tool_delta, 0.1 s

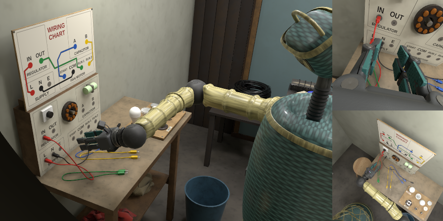R -273 731 1068, -83 39 39, 42 -2 91, 36. Camera 907, 2 48 88, 100 -5 0

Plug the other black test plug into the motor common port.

R499523513496496500500
